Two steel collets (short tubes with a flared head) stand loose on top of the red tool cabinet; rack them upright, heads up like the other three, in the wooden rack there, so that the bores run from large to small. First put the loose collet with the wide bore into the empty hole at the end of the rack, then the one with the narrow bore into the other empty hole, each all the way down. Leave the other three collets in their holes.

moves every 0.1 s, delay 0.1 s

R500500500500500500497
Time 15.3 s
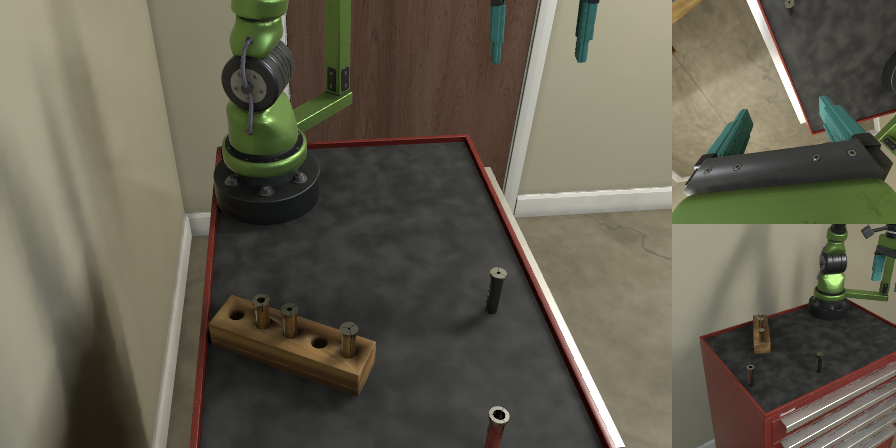C539 R561592446507599490401508514094e481531467

R498503494499499500500
R496508484499498500491
R493513471498497501500
R491517460496496501487
R489520453494494502500
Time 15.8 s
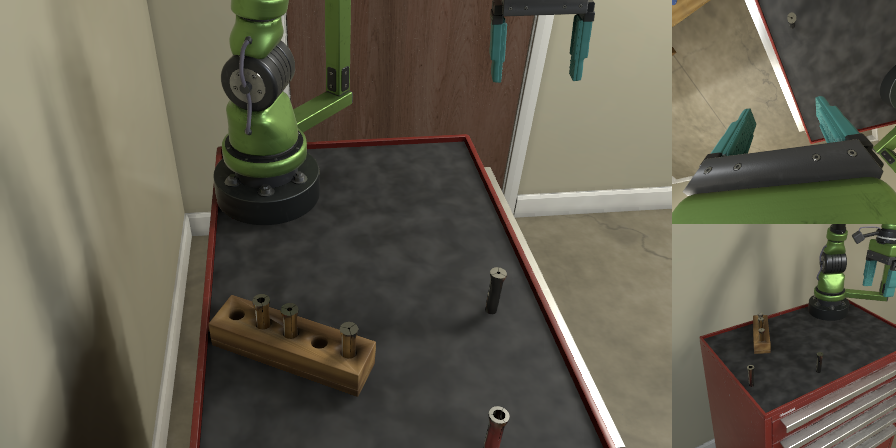C539 R559596437507599488401508510079e481531466

R488520451494493502493
R487520450493493501500
R487520450493492501494
R488519450493492501500
R488519449492492501494
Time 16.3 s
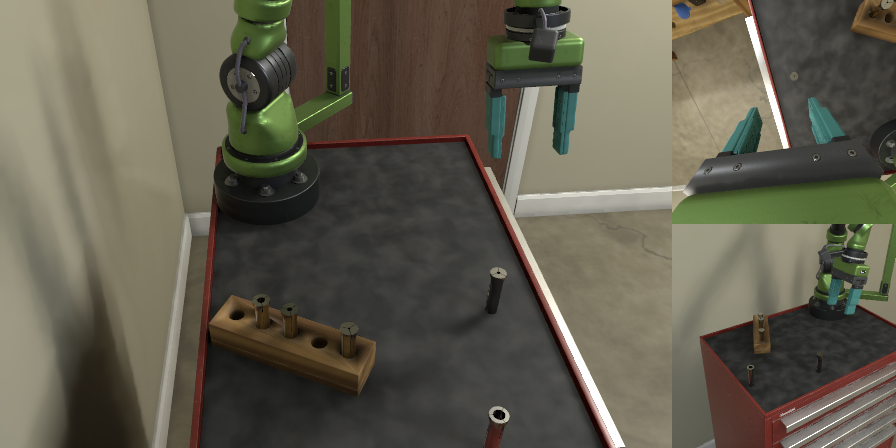C539 R553607410506597478400505496066e484532462

R488519449492492501500
R488519449492491500500
R489519450492491500500
R489519450492492500500
R489519450493493499500
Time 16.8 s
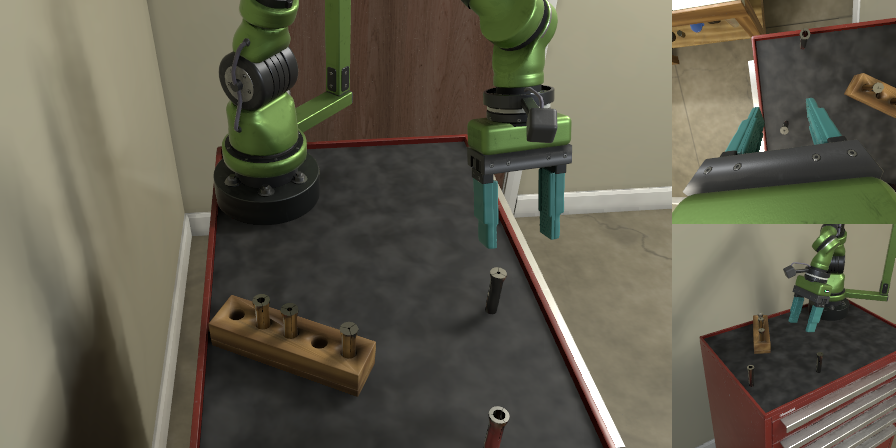C539 R546617383509593465402502480060e489534454

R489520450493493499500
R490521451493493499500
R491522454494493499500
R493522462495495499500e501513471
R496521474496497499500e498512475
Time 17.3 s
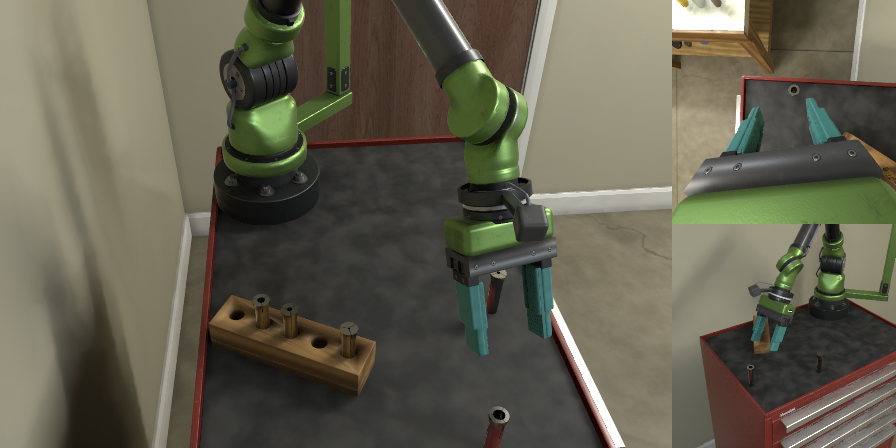C539 R540630355516589456406500467060e494542437

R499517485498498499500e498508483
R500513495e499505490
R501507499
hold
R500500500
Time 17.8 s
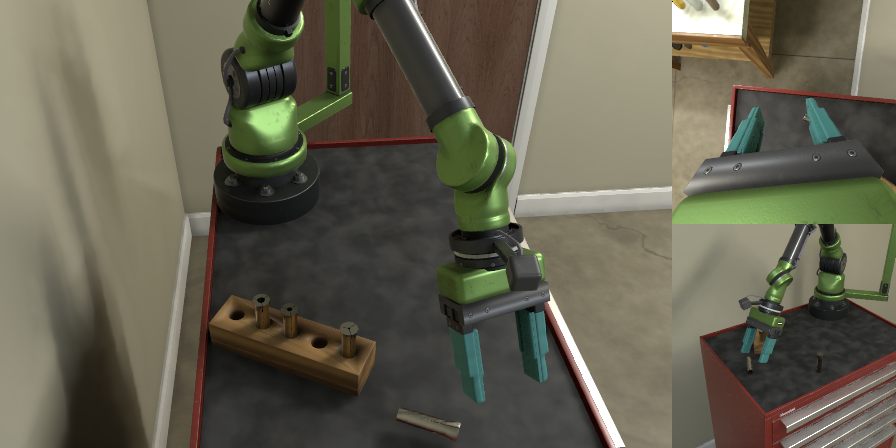C539 R540636351517588455406500465060e493544432

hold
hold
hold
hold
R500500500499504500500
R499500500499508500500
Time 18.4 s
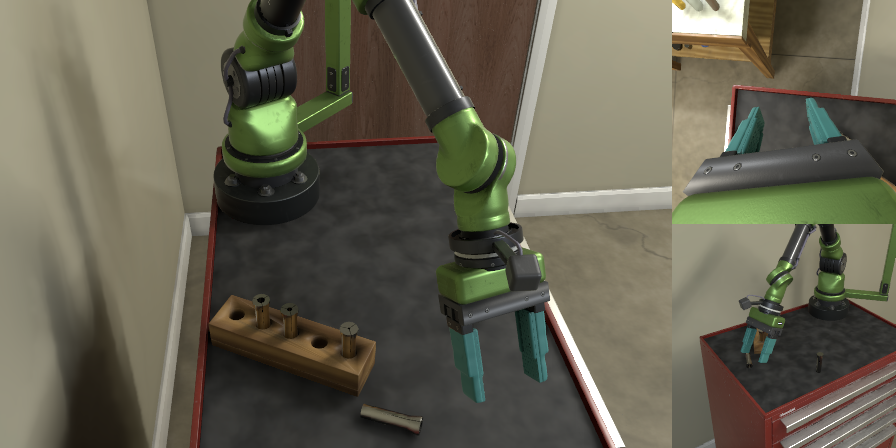C539 R539636351517588455406500466060e493544432

R498500500499513500500
R497500499499516500500
R497500499498518500500
R496499499498518500500
R495499500498518500500
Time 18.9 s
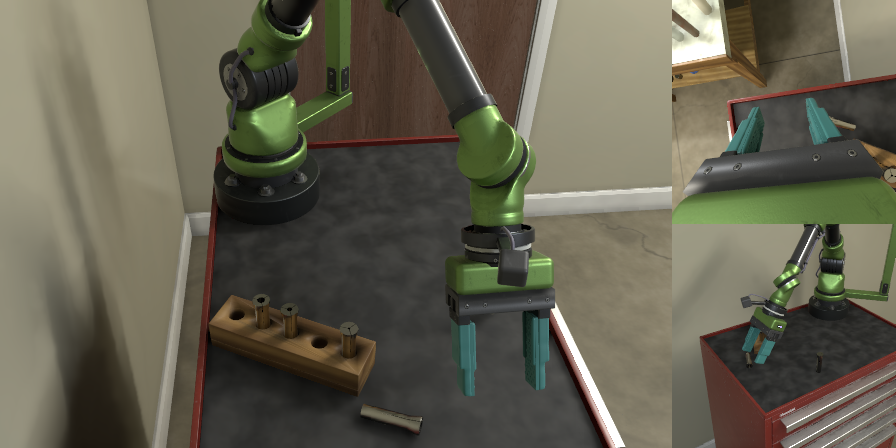C539 R538636351504586450400500492060e500545436

R494500500498519500500
R494500500499519500500
R494500500499518500497
R493500501498518501500
R492501501498519501500
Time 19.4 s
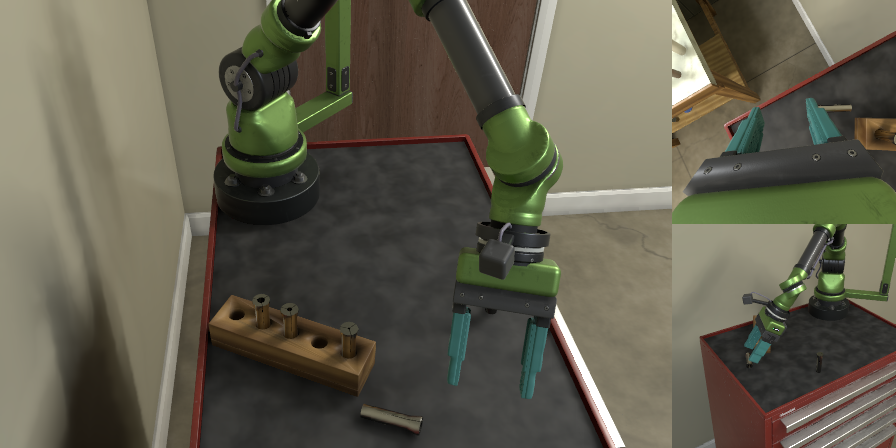C539 R535636351486585449404500527060e509548439

R492501501499519501500
R492501501499518501500
R491500501498518501500
R491501502498519501500
R491501502499519501500
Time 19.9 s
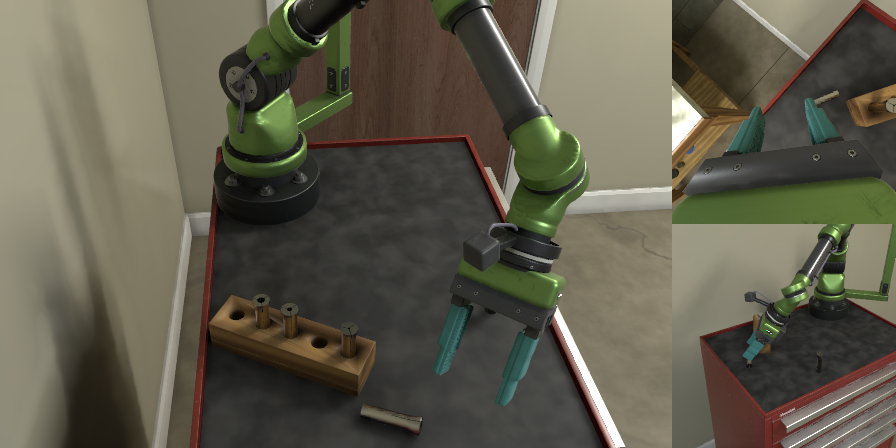C539 R530636352468583455419500558057e515553439

R491501502499518501497
R491502502499518501500
R491502503499519501500
R490502503499519501500
R490503502500518502495
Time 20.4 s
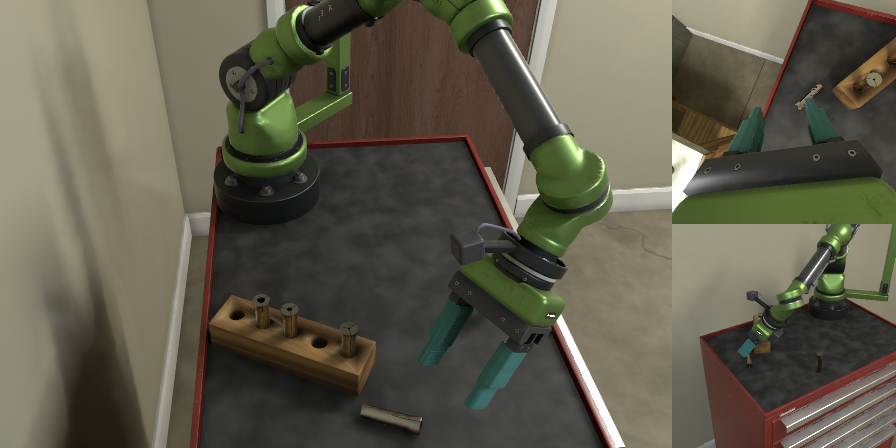C539 R525637353452582467444500583054e520559436

R490503502500518502500
R491503503499518502500
R491504503499519501500
R491504503500519501500
R492505503500518502500
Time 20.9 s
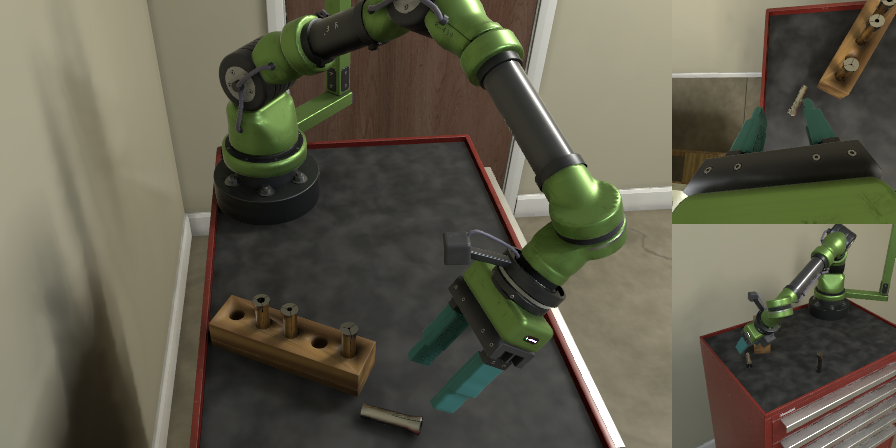C539 R520639355442580486476500597052e523567431

R492506504500518502497
R492507503500519502500
R493507503500519501500
R493509504500518501500
R494512504500518502495
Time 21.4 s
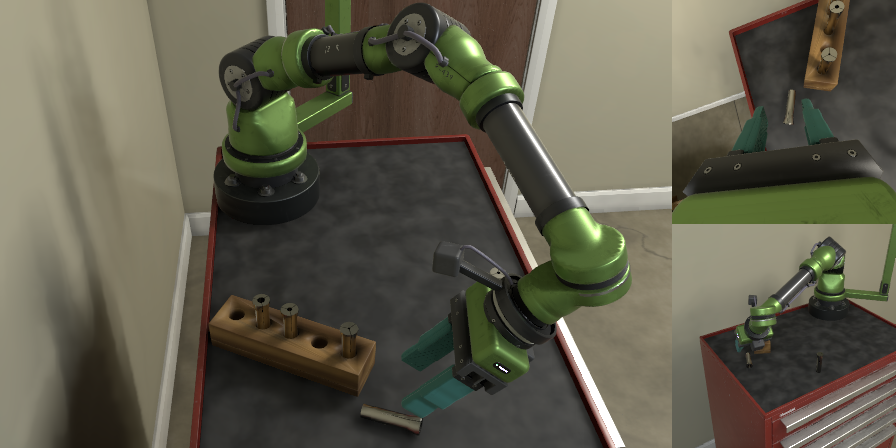C539 R516642357438578507511500599049e523577423

R495517503501516502500
R495522502501514501497
R497525501500508500500
R498525501500503500500
R499520501
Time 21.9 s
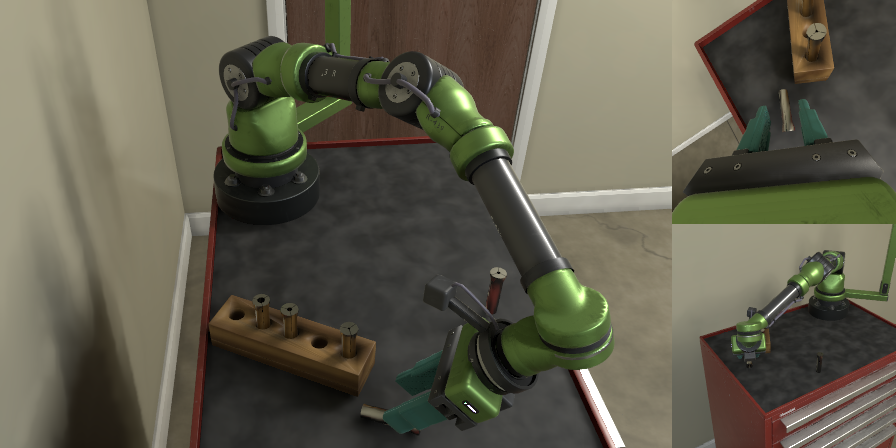C539 R514653358440577522534500594041e521588415

R500514500
R501507499
Re503503502
R500500500
hold
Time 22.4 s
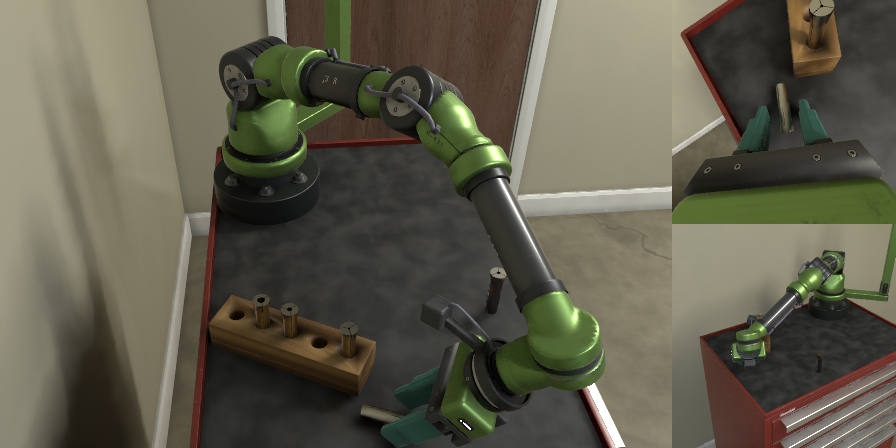C539 R514658358440577522534500594041e521591414

R499500500500500500495
R497500501
R495500502
R496500501
hold
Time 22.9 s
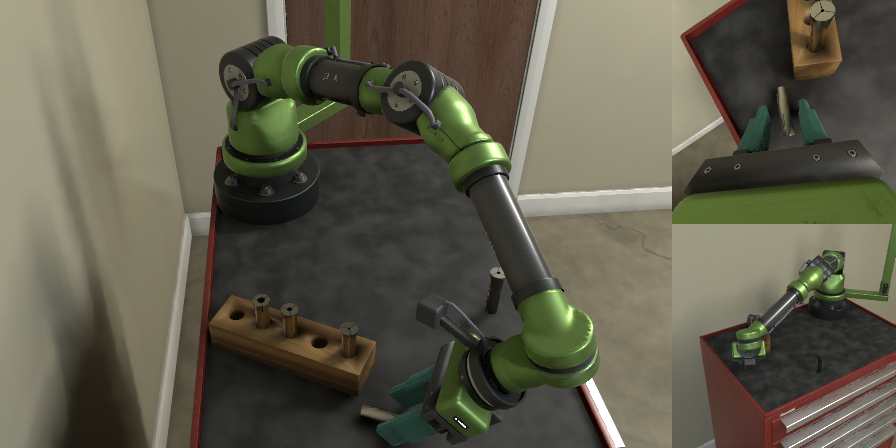C539 R512658358440577522534500594036e522590415

hold
R500500500500500500464
hold
hold
hold
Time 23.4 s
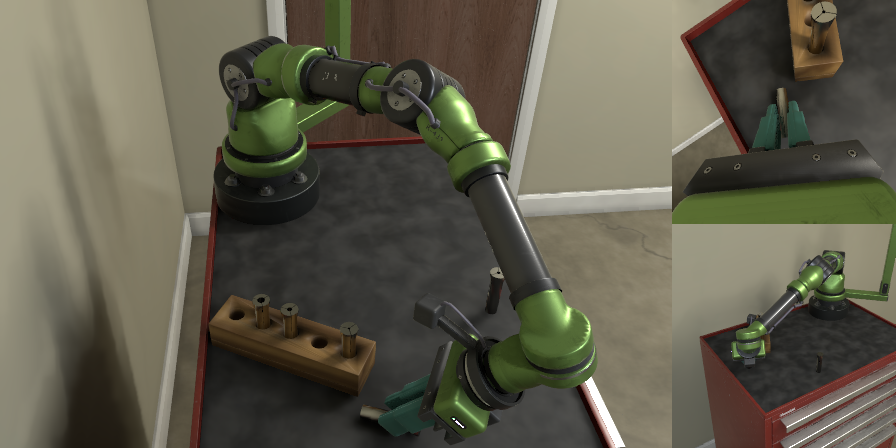C539 R512658358440577522534500594015e521590415

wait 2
R500488500
R500476500499499499500
R501474498498497494500
R502478497497494489500
R503483498496492486500
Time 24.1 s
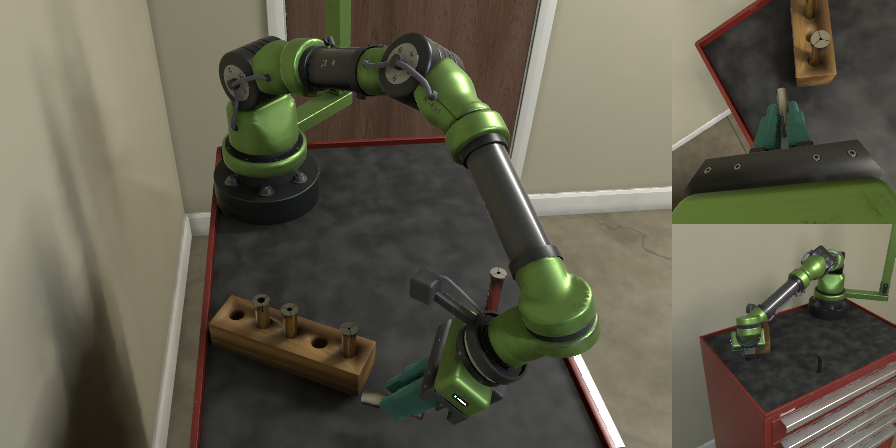C539 R512650358444581519531500595015e521583417

R504488498495492484500e492464516
R503491497496492484500
R503492497497491484500
R504494497497491483500
R504495497498491483500
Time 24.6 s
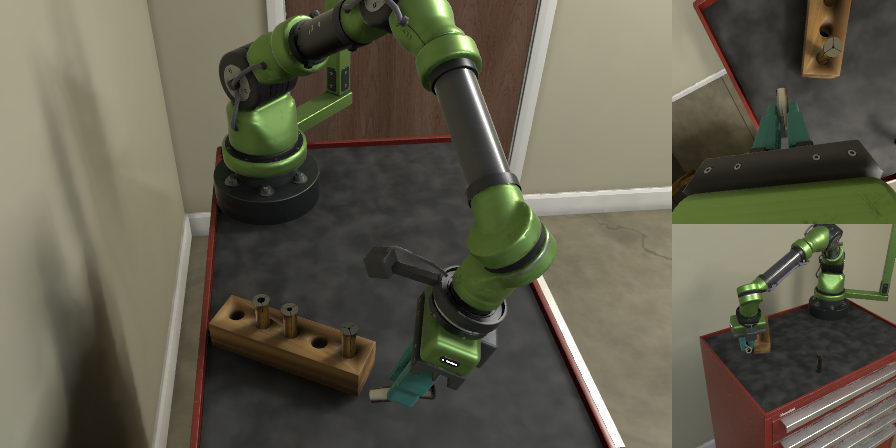C539 R514644357468595505515500599015e515565424

R503495498499492483500
R503496498499492483500
R504497498499491483500
R504498498500491483500
R504498499501492483500
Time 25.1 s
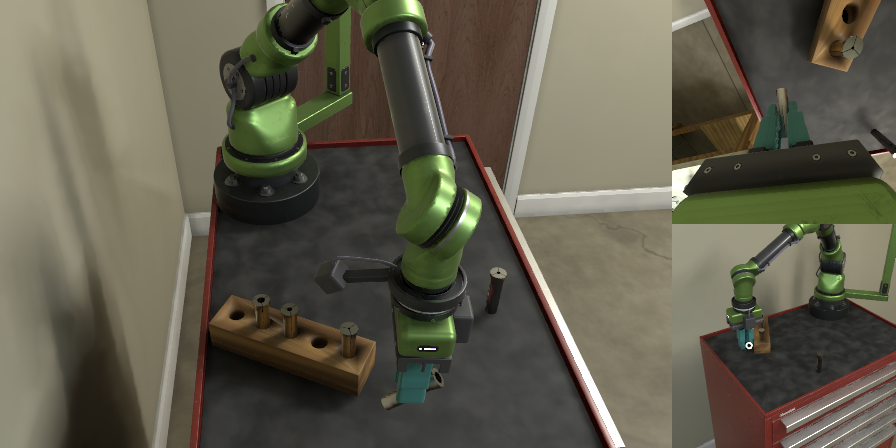C539 R516642355499600500498500600015e503554425

R504499499501492483500
R504499499502491483500
R503499499503491483500
R503500500503491483500
R503501500503492483500
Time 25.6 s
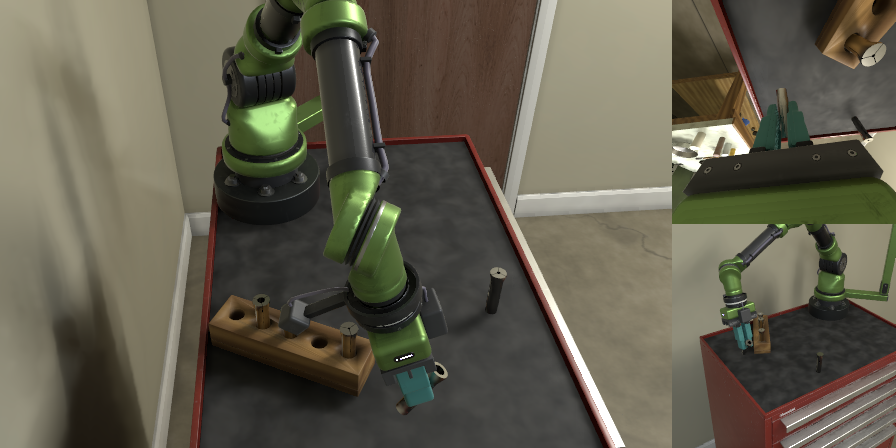C539 R518641355530595506482500598015e491552421

R504502500504492484500
R503502501504491484500
R503504501505491484500
R502505501506492484500
R502507502506492484500
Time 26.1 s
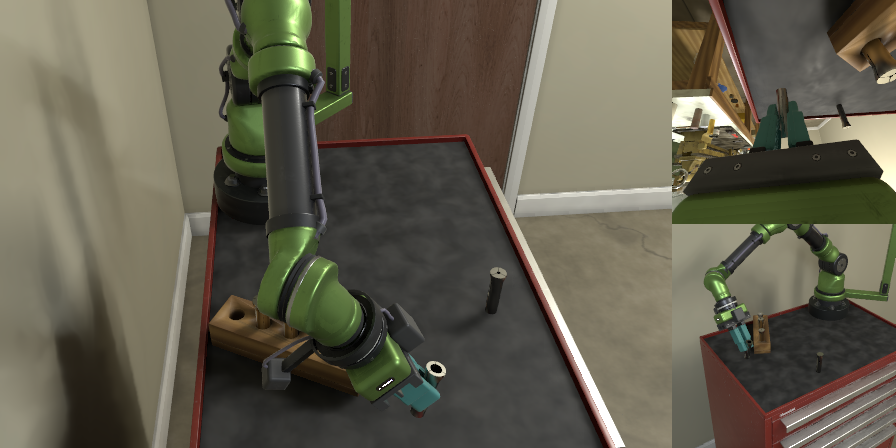C539 R520643355555581520466500594015e481557412

R502509501506492486500
R501515501504495491500e495522484
R500520501502498495500
R500519500
R500514499
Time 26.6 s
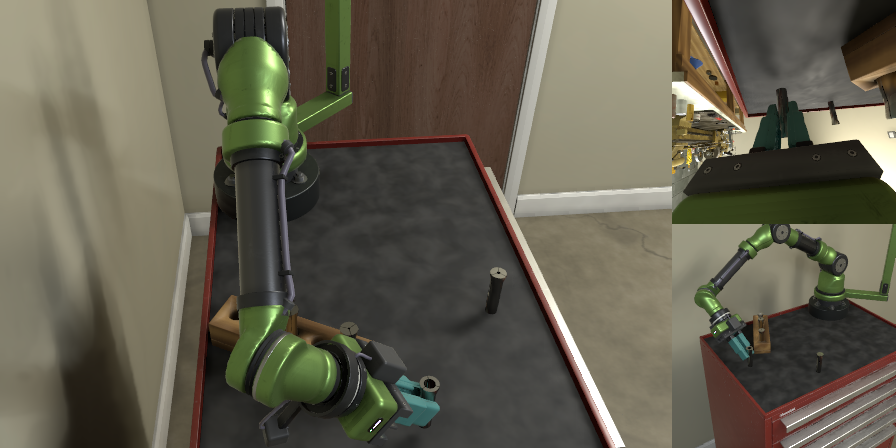C539 R520651356567568531457500590015e476568403

R500508500
hold
hold
R500501500
R500502500500500500531
R500503500
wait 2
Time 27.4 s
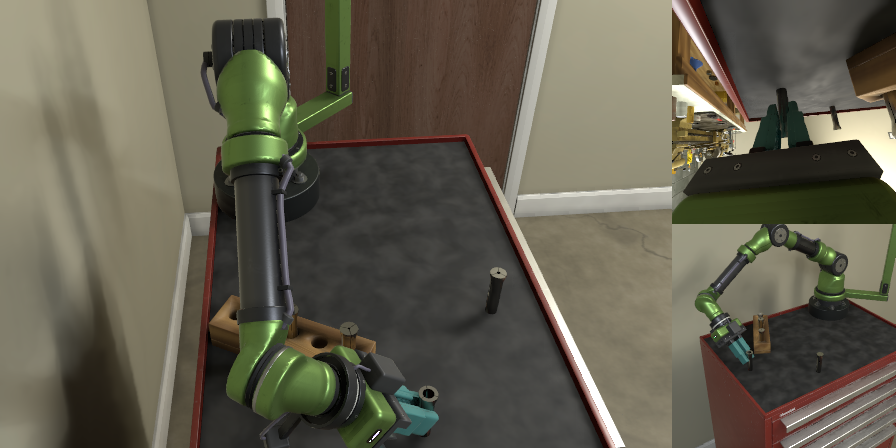C539 R521653356567567531458500591015e476571401

hold
hold
hold
hold
R500499500499497503500
R501498500497494507500
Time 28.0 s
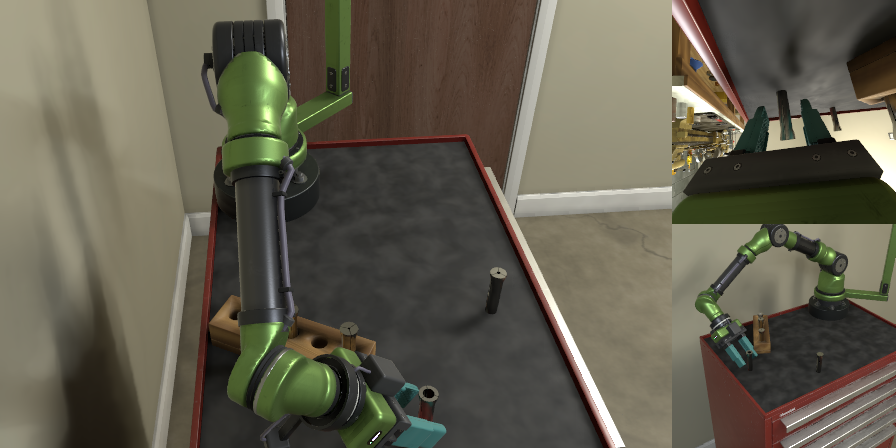C539 R521654356566568531457500590046e476571401

R502497500495492509500
R502498501493490511500
R501498501492489512500
R500498500491488513500
R500498500491488512500
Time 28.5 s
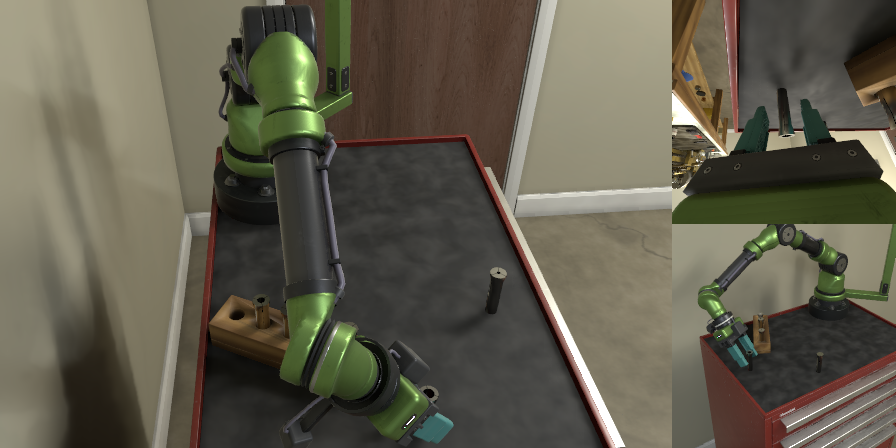C539 R521653356546583532442500582046e483568404

R501498500490488511500
R500499500490489511500
R500498500490489511497
R499498500489488511497
R500498499488488510500
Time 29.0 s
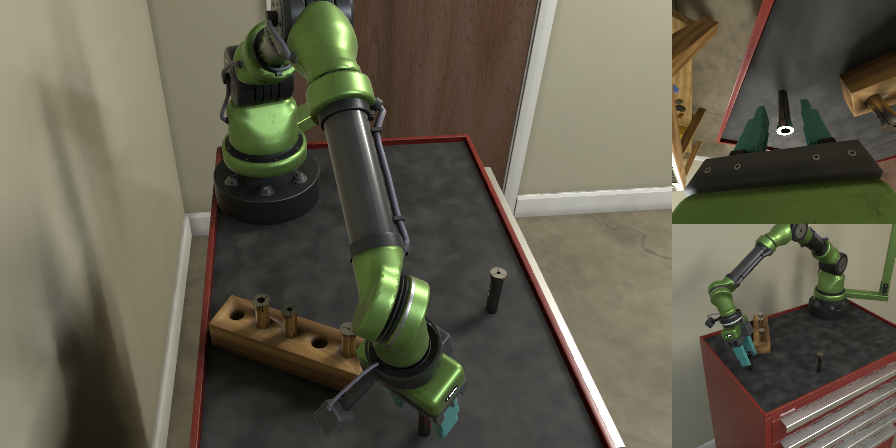C539 R521652356521595523426500567045e491564409

R500498499488488509500
R499497499488488509500
R500497500487488508500
R500497500487489507500
R500497499487489507500
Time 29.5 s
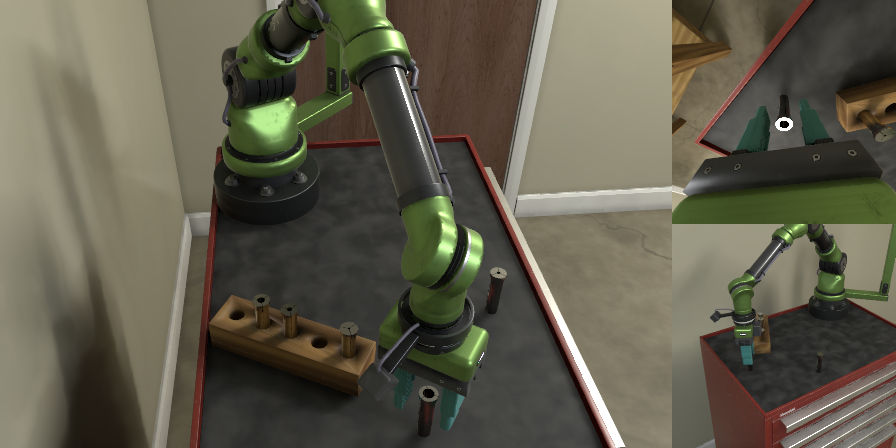C539 R521650355500600500412500547043e498555420

R500497499486488507500
R500496499486488506500
R500496499486488505500e508489520
R500496499486489504500
R500496499485489504500
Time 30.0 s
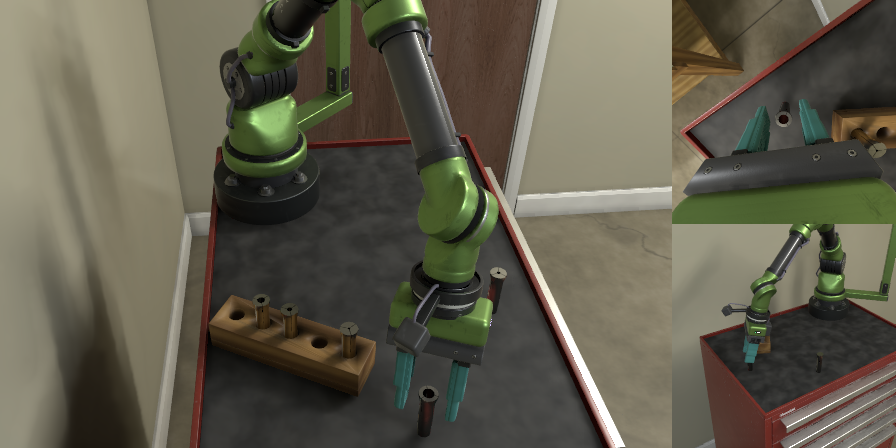C539 R521648355493596473403500526043e501549430

R500496499486489503500
R501496499488490502500
R500497499490493502500
R500498500493495501500
hold
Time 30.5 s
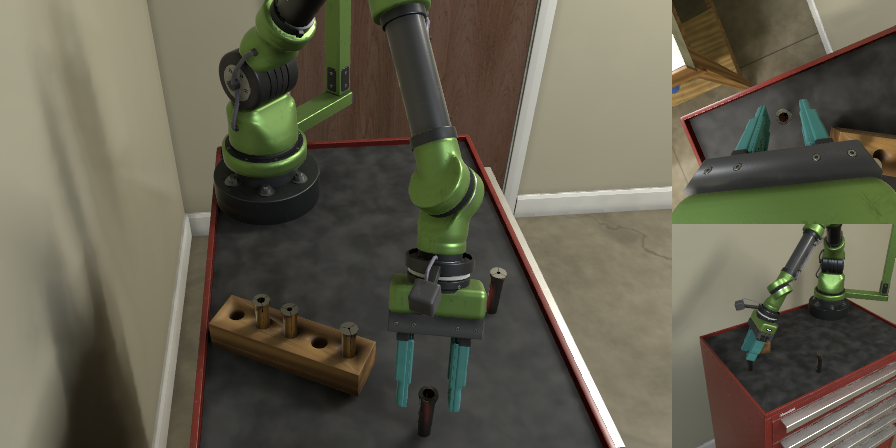C539 R521647354495588453401500511043e503546437

R500500500499499500500
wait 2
R500500500500500500460
R500500500500500500460
R500500500500500500460
hold
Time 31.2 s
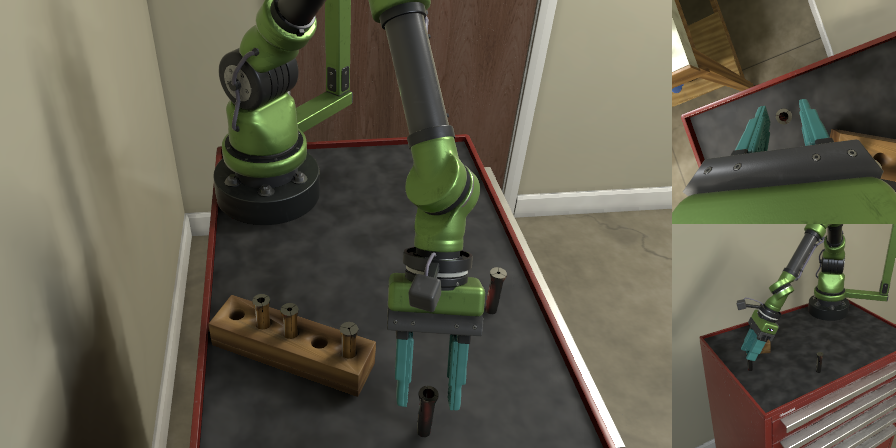C539 R521647354496587452400500509043e504546438

R500500500500500500462
hold
hold
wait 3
R498489501500501500500
R495476502500502500500
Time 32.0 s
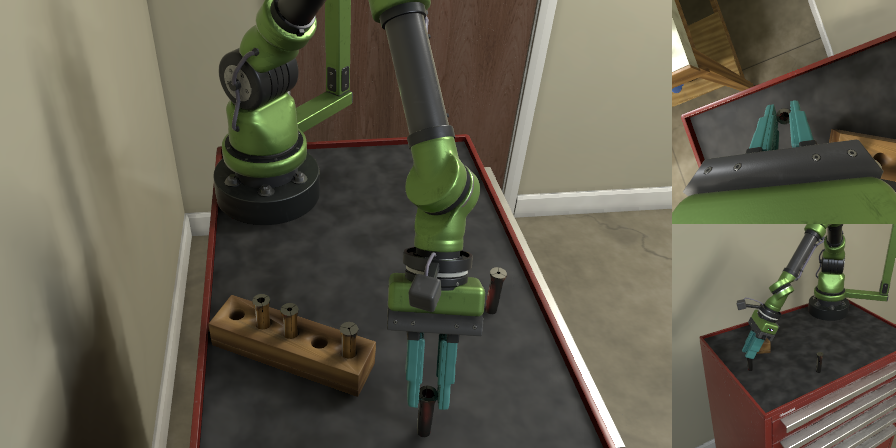C539 R521646355496587452400500509020e504546438

R488466507500504500500
R480461513500507500500
R472461518500509500500
R466465521501510500500
R461470524501511500500
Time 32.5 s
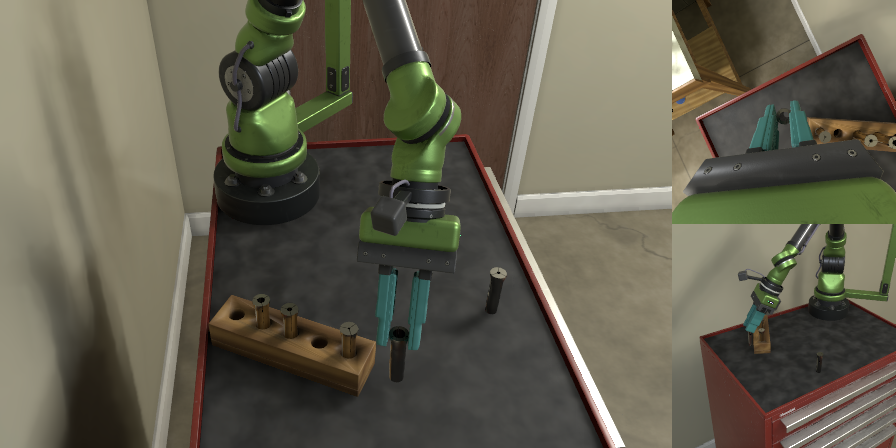C539 R511627361491587452402501521020e494537448

R458475526500511501500
R456481527500512501500
R455485528501512500500
R454490529501511500500
R453496529500511501500
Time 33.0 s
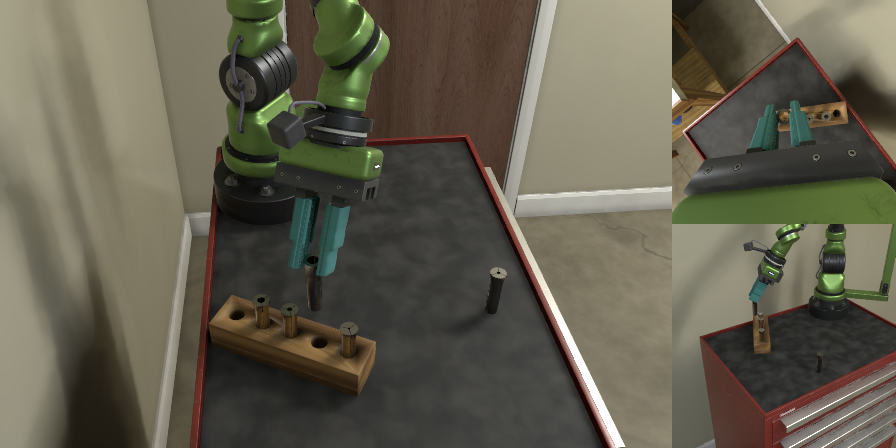C539 R488616375481588456408501540020e473530463

R454503529500511501500
R457509527500510501500
R466515522500507500500
R477519515501505500500
R488518508
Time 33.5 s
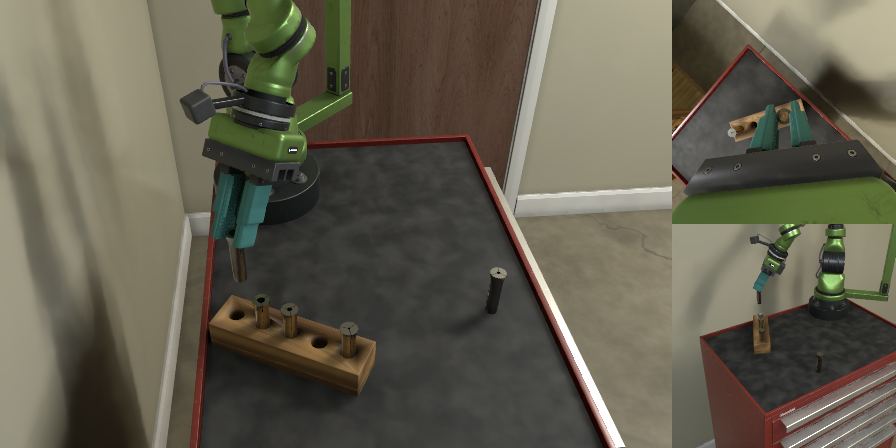C539 R467620389474587459416501554020e456531474

R496514503
R500509500
R500506500
R500503500
hold
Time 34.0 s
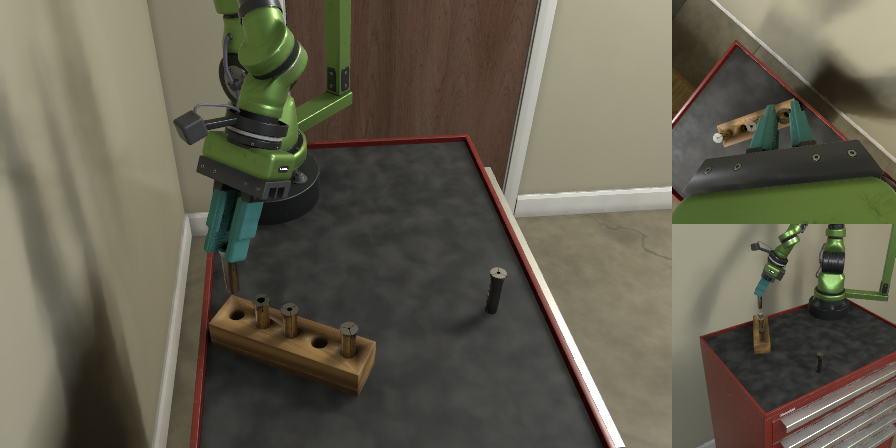C539 R465626390473588460417500555020e458531473

hold
R500509500
R501519501
R500523501
R500520500
R500517500
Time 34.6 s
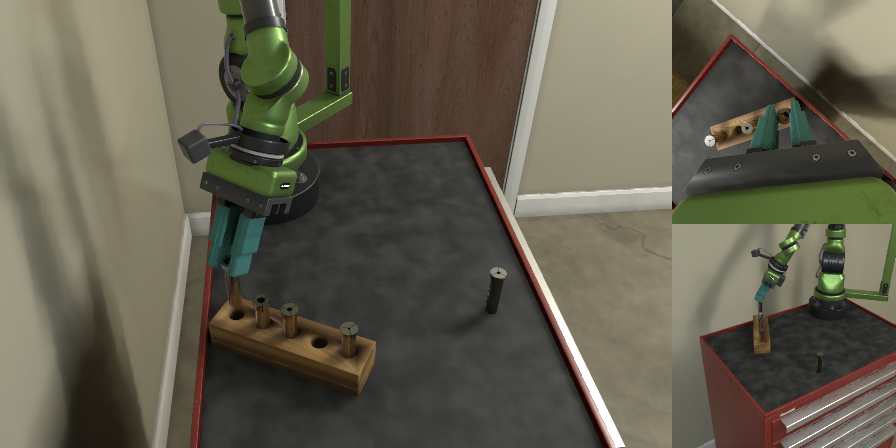C539 R465633390473588460417500556020e464530468

R500515500
R500514500
R500514500
R500513500
R500510501
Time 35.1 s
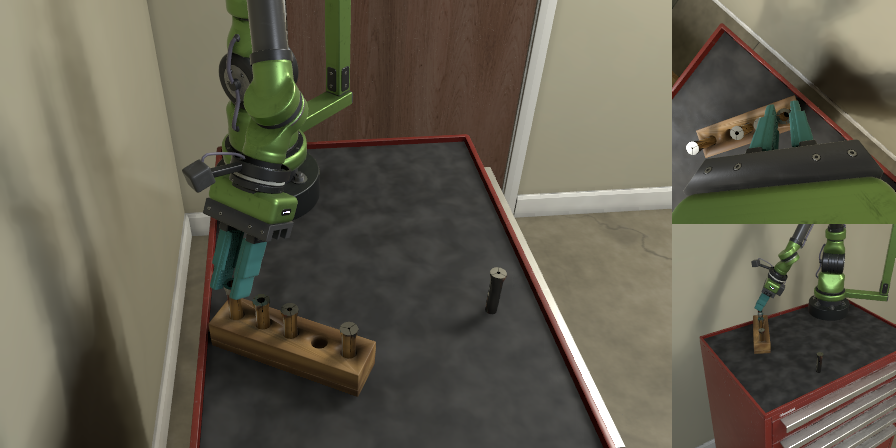C539 R465642390473588460417500555020e474531460

R500506500
R500502500
hold
hold
R500501500500500500510
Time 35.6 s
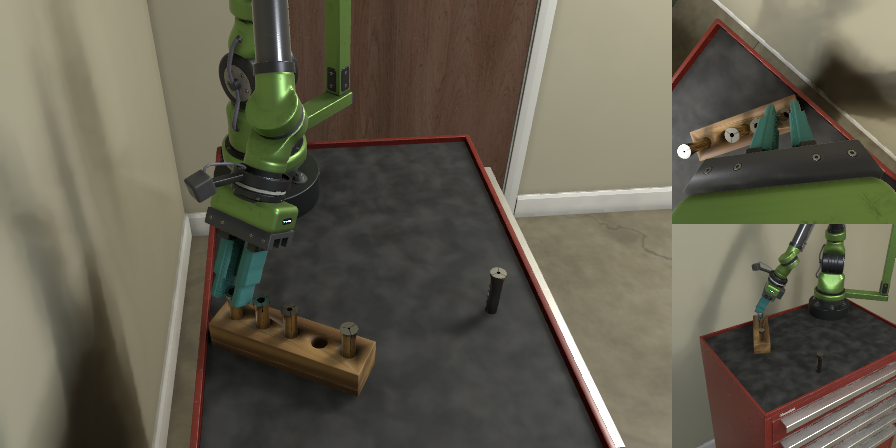C539 R465644390473588460417500555020e475531459

R500501500500500500506
hold
R500501500
hold
hold
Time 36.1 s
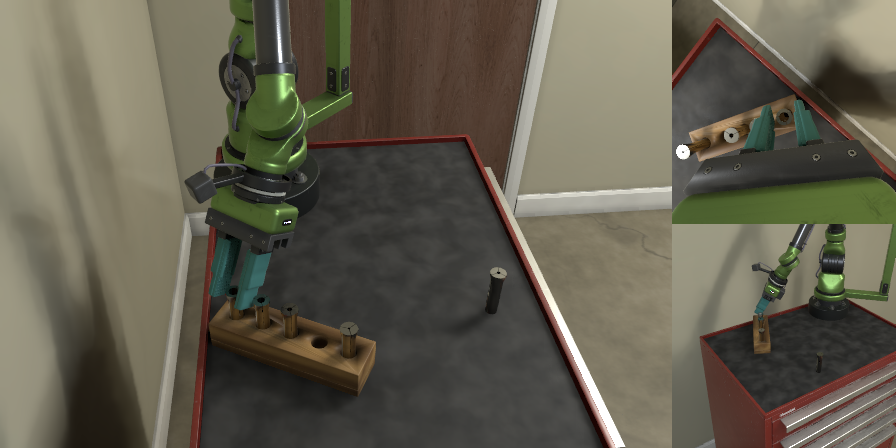C539 R465644390473588460417500556026e475531459

hold
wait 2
R503489502
R509478504500499500504
R524473507499495500500
R538474509499490501511
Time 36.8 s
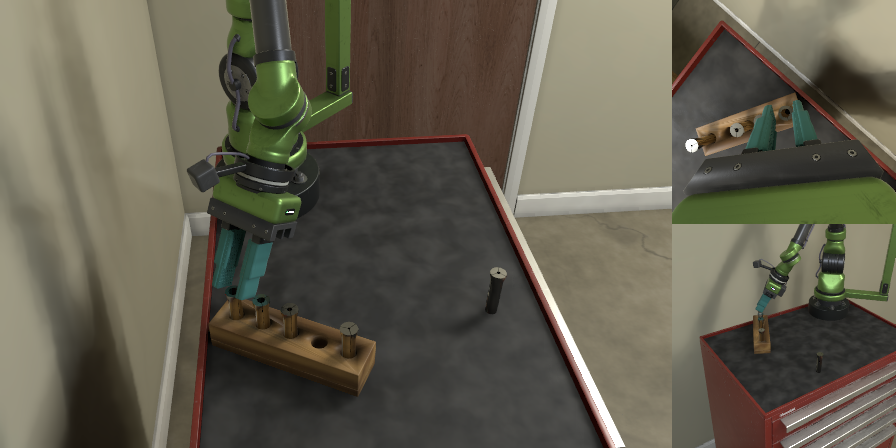C539 R467640391474588460417500555026e470530463

R547480510499486501500
R552486510499484501507
R553491510498482501500
R553494509498481500506
R552497509498481500500
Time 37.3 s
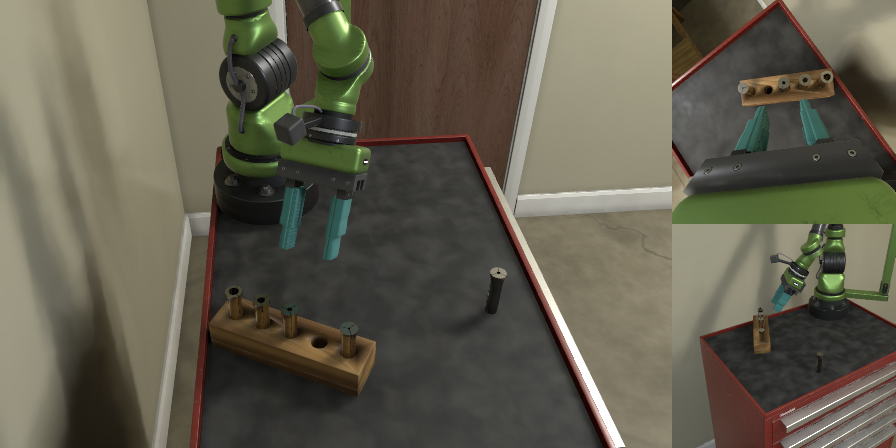C539 R494629397485586450404500528050e463530469

R551499509498481500506
R550500508498481500500
R551500508499481500504
R553502509499481499500
R554504509498481499500
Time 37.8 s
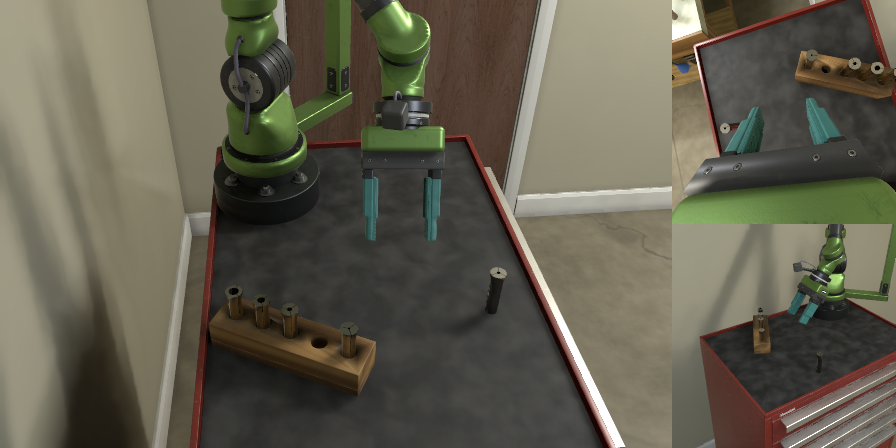C539 R519629401501584446400499497060e471530467

R554506509498483499500
R552508508498484499500
R541512506499488499500
R528514504499492499500
R515513502e518505500
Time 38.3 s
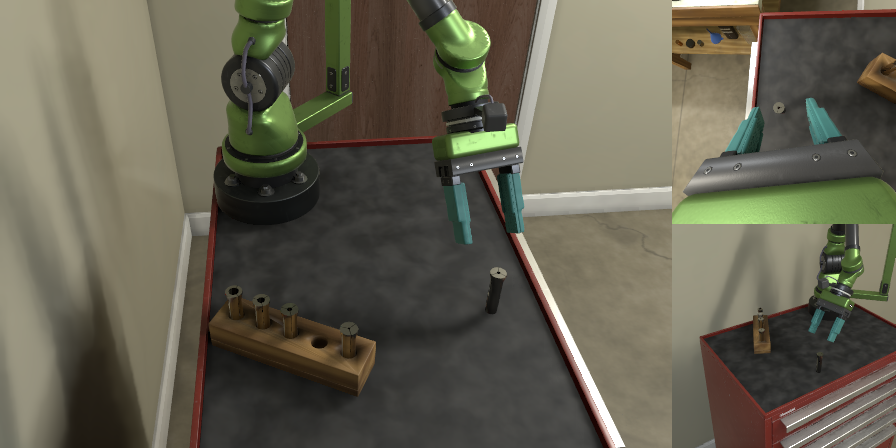C539 R546633405518582446405500468060e486532463

R505510500e511503502
Re504501501
R499501500
R499500500
hold
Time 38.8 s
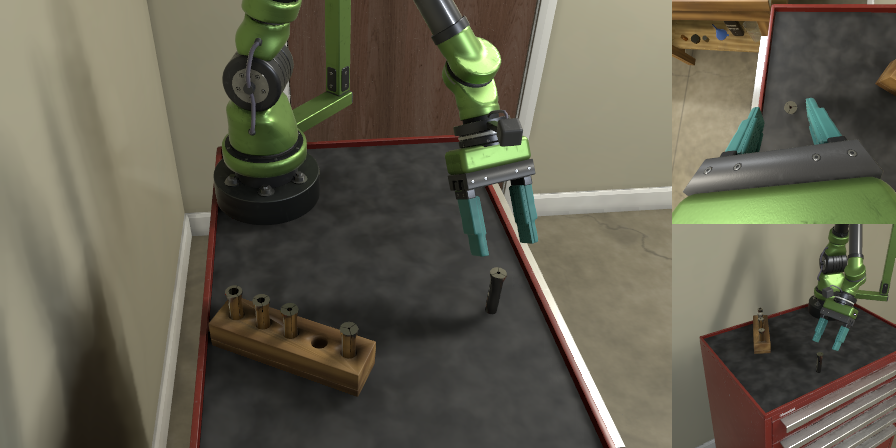C539 R550637406520582446406500465060e492534463

R499501499500500500490
R497508495
R496515491500500500478
R498519490
R500519492
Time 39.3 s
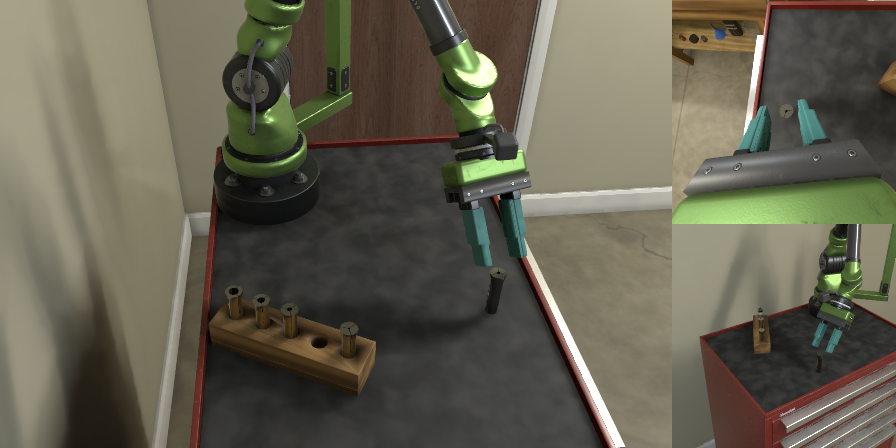C539 R549641403521582446406500465038e495535462

R501516495
R500511498
R500505500
hold
hold
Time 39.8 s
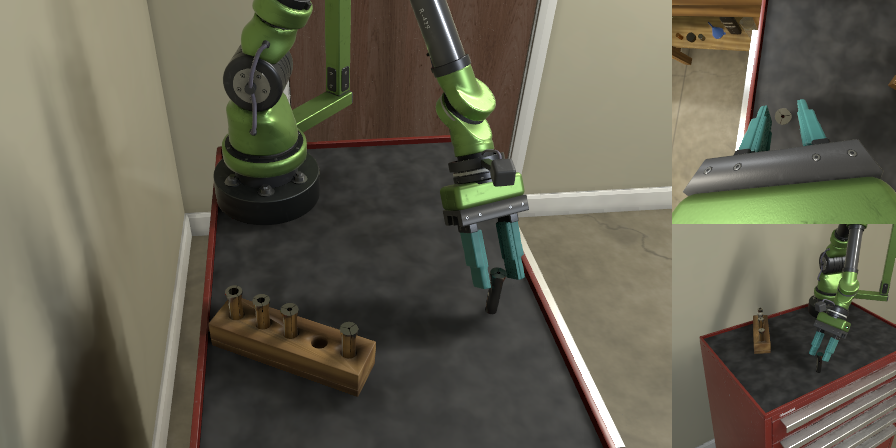C539 R549647401521582446406500465038e502538462

R500500500500500500462
hold
hold
hold
hold
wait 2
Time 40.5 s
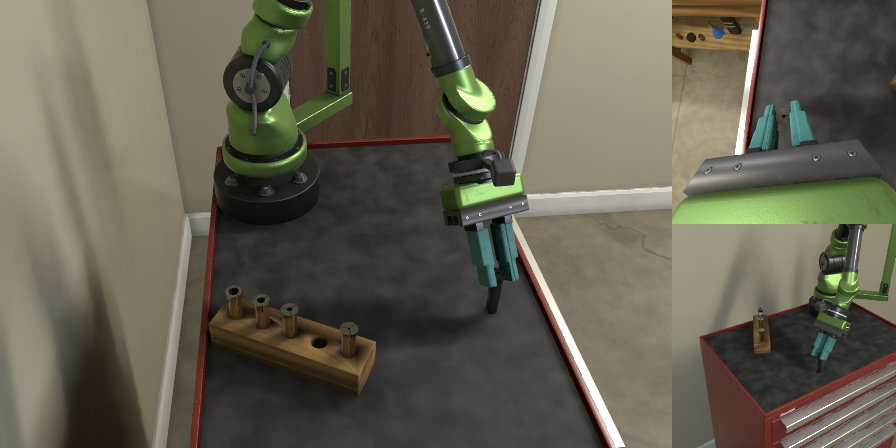C539 R549647401521582446407500465021e502538462

hold
R498489498500501500500
R493477497500503500500
R483469493500507500500
R471466488500511500500
R461468484500515500500
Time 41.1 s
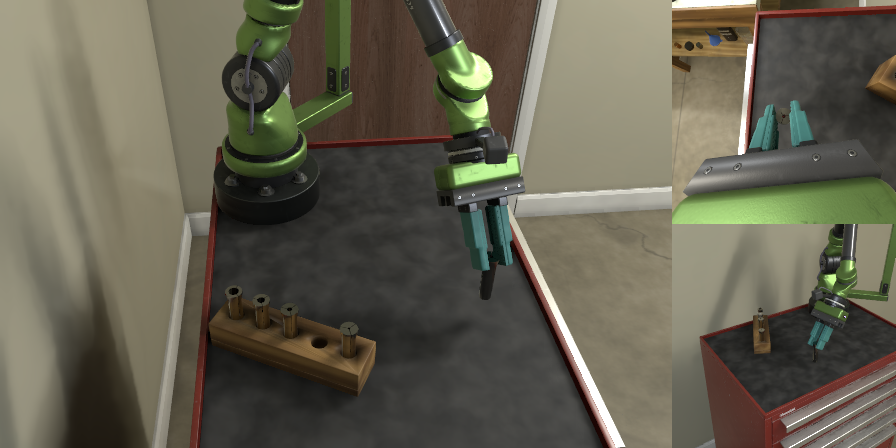C539 R544637399517582445404500472021e493534462

R455473482500517501500
R453479481500518501500
R451482480500518500500
R450485480500518500500
R449488480500518500500
